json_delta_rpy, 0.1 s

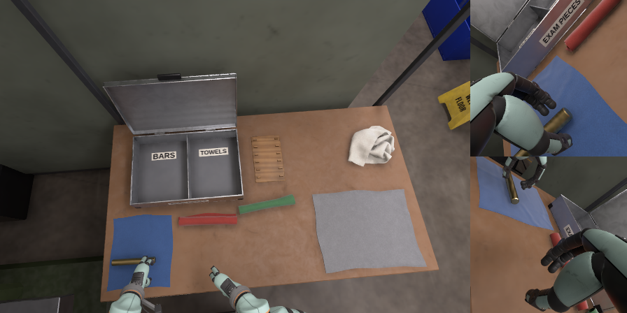R 471 -70 944, 11 10 -99, 73 66 15, 34, tips 13 16 104, 18 62 105, 4 62 105. L 512 164 920, 1 1 -100, -100 2 -1, 36, tips 13 -15 104, 18 -63 105, 4 -64 105. Base. Camera 538 -118 1891, 34 -3 -94, -8 -100 0

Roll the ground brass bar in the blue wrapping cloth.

{"right": {"position": {"x": 1.2, "y": 2.7, "z": -0.4}, "rotation": {"roll": -0.2, "pitch": 0.1, "yaw": 0.0}}, "left": {"position": {"x": 1.2, "y": 2.7, "z": -1.1}, "rotation": {"roll": -0.2, "pitch": 0.1, "yaw": 0.0}}, "base": {"forward": 9.2, "left": 19.1, "turn_left": 0.0}}
